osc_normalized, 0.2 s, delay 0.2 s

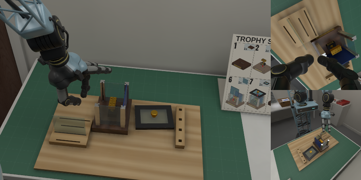R 598 75 204, 20 -17 -96, 92 -31 25, 7, tips 0 -17 175, 30 122 160, 0 14 177, -30 124 158. Camera -83 -277 963, 70 17 -70, 27 -96 3

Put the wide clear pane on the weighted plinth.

[-0.065, 0.080, -0.097, 0.056, 0.066, 0.254, 0.85, 0.000, 0.000, 0.000, 0.000, 0.000, 0.000, 0.000, 0.000, 0.000, 0.000, 0.000, 0.000]
